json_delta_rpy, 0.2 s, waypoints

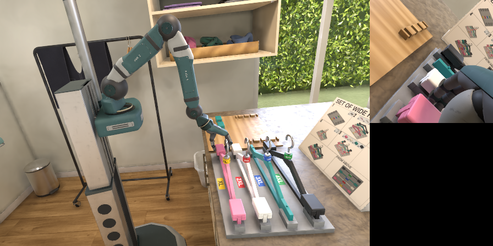R 496 -122 77, -2 -4 -100, 97 -24 0, 36, tips 14 20 124, 20 71 125, 4 71 125. Base. Camera 169 -946 603, 18 90 -39, 97 -24 -10

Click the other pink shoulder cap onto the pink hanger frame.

{"arm": {"position": {"x": 0.0, "y": 0.2, "z": -1.0}, "rotation": {"roll": 0.2, "pitch": -0.5, "yaw": -0.5}, "grip": 0.45, "thumb": {"thumb_x": 0.1, "thumb_y": -4.9, "thumb_z": 0.0}, "index": {"index_x": 0.2, "index_y": 4.6, "index_z": 0.0}, "middle": {"middle_x": -0.1, "middle_y": 4.5, "middle_z": 0.0}}, "base": {"forward": -1.1, "left": 0.0, "turn_left": 0.0}}
